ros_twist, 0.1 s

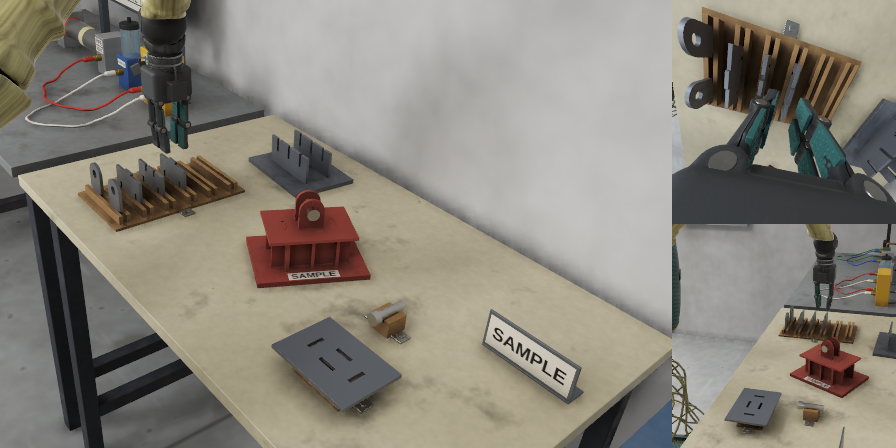R 727 -44 124, 1 -1 -100, 91 -41 1, 26. Base. Camera -286 -851 708, 79 34 -51, 44 -90 8

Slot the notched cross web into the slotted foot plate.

twist: {linear: {x: -0.088, y: 0.061, z: -0.036}, angular: {x: 0.00, y: 0.00, z: 0.00}}
gripper: {position: 0.026}
cmd_vel: {linear: {x: 0.000, y: 0.000}, angular: {z: 0.00}}
